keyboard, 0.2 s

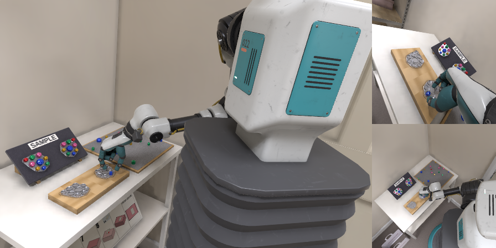R -186 534 807, 0 100 0, -100 0 -6, 13, tips 15 28 124, 15 69 126, 6 43 73, -10 40 66, -22 39 60. Base. Camera 591, 6 38 92, 99 -15 0

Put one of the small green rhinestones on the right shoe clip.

> d4 r3 w12 e5 x1 index 0 -2 0
